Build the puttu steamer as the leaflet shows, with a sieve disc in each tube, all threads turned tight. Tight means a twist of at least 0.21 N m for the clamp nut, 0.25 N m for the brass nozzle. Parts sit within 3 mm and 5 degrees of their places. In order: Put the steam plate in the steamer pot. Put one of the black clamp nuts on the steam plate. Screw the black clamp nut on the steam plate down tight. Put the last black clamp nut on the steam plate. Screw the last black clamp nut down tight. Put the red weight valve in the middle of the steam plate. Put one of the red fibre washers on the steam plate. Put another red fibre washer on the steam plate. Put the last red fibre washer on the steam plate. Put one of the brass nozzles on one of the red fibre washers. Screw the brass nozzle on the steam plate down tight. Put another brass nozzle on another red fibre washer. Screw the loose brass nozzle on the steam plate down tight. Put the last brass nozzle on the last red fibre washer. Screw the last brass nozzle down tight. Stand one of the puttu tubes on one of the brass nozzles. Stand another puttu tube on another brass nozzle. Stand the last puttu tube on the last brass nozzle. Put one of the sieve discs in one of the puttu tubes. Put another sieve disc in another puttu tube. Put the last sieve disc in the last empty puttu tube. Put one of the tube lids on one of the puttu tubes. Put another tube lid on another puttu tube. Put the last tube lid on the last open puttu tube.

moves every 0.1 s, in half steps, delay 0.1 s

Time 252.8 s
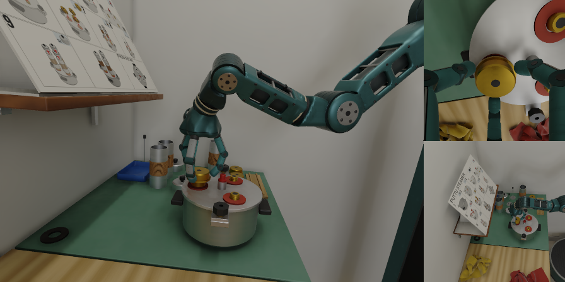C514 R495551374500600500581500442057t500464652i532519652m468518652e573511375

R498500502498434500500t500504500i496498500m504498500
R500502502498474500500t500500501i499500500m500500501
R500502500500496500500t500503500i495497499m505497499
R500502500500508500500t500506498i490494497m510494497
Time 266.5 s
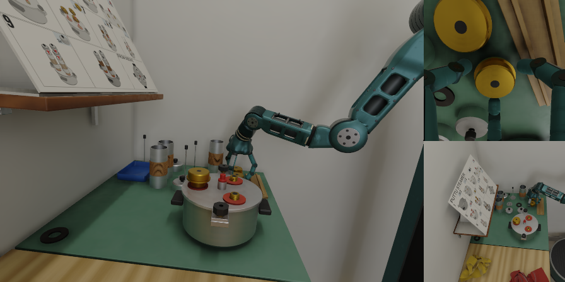C514 R530579443500600500549500413065t500459653i536521652m465520652e598526399

Rt500505500i496498500m504498500
Rt500505500i496498500m504498500
Rt500505500i496498500
Rt500505500i496498500m503498500
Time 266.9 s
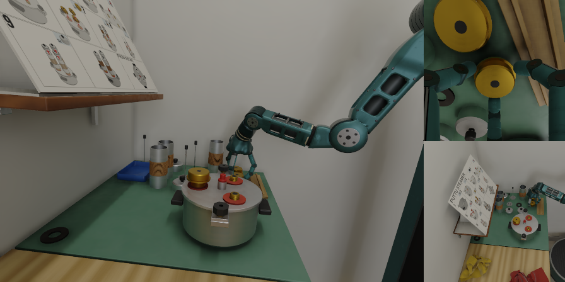C514 R530579443500600500549500413055t500465653i532518652m469518652e598526399

Rt500501500i496498500m503498500
Rt500501500i499500500m500500501
Rt500506498i494496498m506497498
Rt500512496i488493495m512493495
Rt500515495i483490493m517490493
R500498500
R500488500
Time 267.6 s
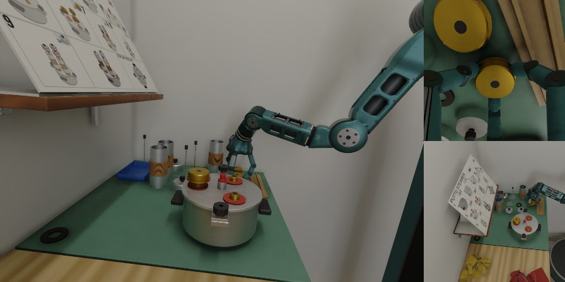C514 R530579443500600500549500413048t500469652i528516652m471516652e598526399

R500478500
R500474500
R500476500
R500484500
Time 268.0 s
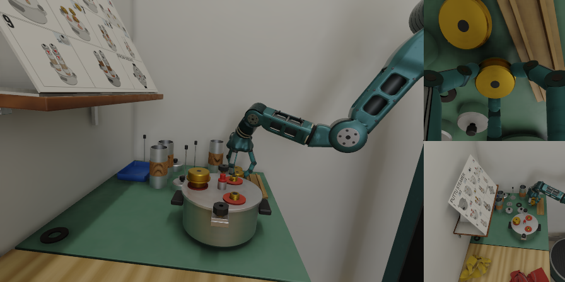C514 R530575443500600500549500413048t500469652i528516652m471516652e598526399

hold
hold
hold
R500496500
R500484500e500484500
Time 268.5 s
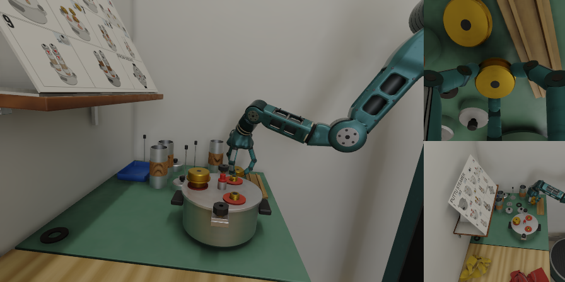C514 R530574443500600500549500413048t500469652i528516652m471516652e598526399

R500468500e500466500
R500452500e500454500
R502444500e498454500
R500444500e498456500
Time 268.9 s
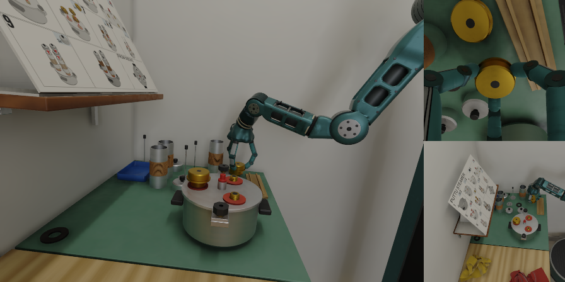C514 R530565443500600500549500413048t500469652i528516652m471516652e598518399

R500452500e498456500
R500456500e500456500
R500458500e500456500
R500456500e500456500
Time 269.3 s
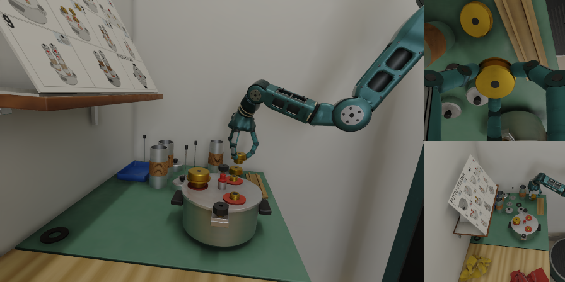C514 R530556443500600500549500413048t500469652i528516652m471516652e598509400

R500458500e500456500
R500464500e500456500
Re502470500
hold
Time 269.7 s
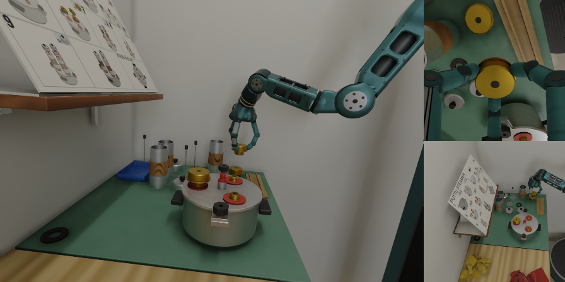C514 R530549443500600500549500413048t500469652i528516652m471516652e598501399

hold
hold
R500496500
R500496498
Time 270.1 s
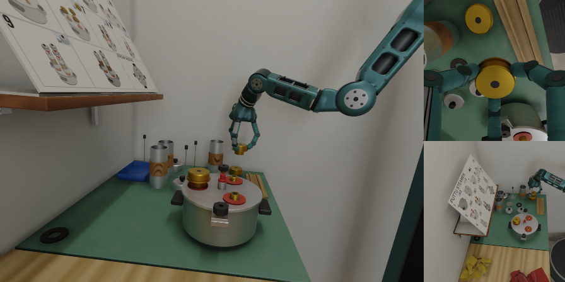C514 R530549443500600500549500413048t500469652i528516652m471516652e598501399

R497496482500498500500
R495494460500494502500
R494492432500486502500
R492488408500480502500
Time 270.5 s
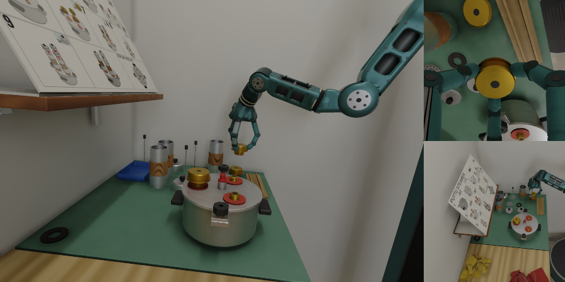C514 R529548436499600500553501415048t500469652i528516652m471516652e600502396

R490486394500474502500
R491486390498474502500
R491488390498472500500
R487486393500472500500
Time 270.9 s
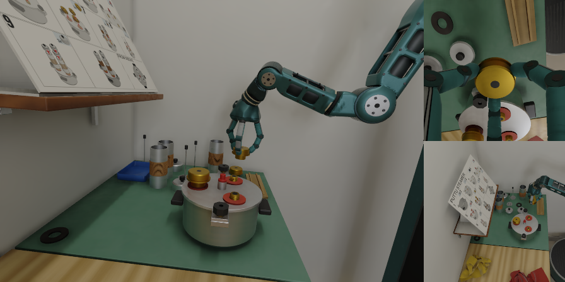C514 R527546414498600500568502427048t500469652i528516652m471516652e603504389

R485484393500472500500
R483482393498472500500
R483482391498472500500
R481480392500472500500
